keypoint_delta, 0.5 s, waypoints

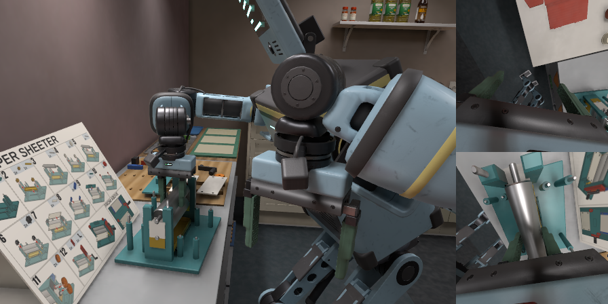R -131 352 760, 0 100 0, -99 0 17, 39. L 93 232 362, 0 100 0, -85 1 52, 110. Base. Camera 471, 1 27 96, 100 -3 0

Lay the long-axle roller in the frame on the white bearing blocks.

R499504500517500497487500503 L501500500 B500500500
